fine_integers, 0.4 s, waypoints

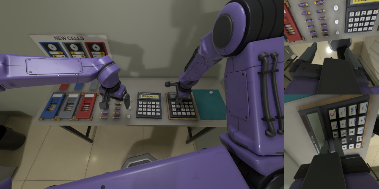R 439 -310 44, 2 -1 -100, -98 22 -2, 23. L 408 44 182, 0 0 -100, -50 -87 0, 94. Base. Camera 119 -14 649, 55 -12 -83, -21 -98 0
43933,-30980,4406,-19577,24451,-235,2289,40769,4430,18206,30315,-8146,-23,9400,0,0,0

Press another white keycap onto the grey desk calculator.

43942,-30973,3853,-19565,24448,-245,2271,40814,4394,18168,30318,-8146,-35,9400,-2,3,1
